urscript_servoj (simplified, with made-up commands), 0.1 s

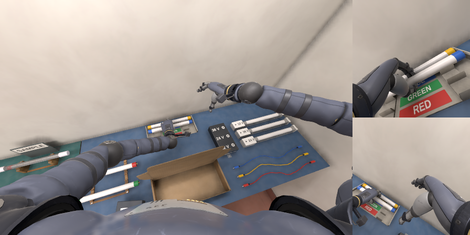R joints 71 58 -88 113 46 -34 53, 549 -140 1121, 13 29 -95, 89 39 24, 96, tips 15 -12 123, 21 106 124, 4 106 125, -13 107 122, -28 104 102. L joints 39 6 -95 52 -24 -59 123, 581 39 812, 41 -1 -91, -88 -25 -39, 23, tips 15 -28 124, 24 -66 125, 6 -65 125, -10 -43 56, -22 -42 51. Torso joints 893. Base. Head 0 56. Camera 121 0 1593, 57 0 -82, 0 -100 0
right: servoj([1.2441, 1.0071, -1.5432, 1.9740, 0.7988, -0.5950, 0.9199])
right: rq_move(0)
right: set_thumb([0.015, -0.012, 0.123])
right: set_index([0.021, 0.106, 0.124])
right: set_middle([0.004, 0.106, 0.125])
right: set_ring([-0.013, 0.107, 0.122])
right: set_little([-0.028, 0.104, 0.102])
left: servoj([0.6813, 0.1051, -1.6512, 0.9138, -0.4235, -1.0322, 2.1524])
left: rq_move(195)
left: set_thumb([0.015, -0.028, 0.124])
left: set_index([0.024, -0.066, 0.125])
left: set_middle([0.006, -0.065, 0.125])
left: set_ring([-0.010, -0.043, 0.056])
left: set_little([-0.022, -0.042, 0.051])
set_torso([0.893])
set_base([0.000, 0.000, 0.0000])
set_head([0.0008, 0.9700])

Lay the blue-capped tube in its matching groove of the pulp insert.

right: servoj([1.2443, 1.0078, -1.5437, 1.9730, 0.8006, -0.5932, 0.9183])
left: servoj([0.6809, 0.1011, -1.6505, 0.9109, -0.4220, -1.0304, 2.1505])
left: rq_move(191)
left: set_thumb([0.015, -0.026, 0.124])
left: set_index([0.024, -0.067, 0.125])
left: set_middle([0.006, -0.067, 0.125])
left: set_little([-0.021, -0.042, 0.051])
set_head([0.0014, 0.9683])
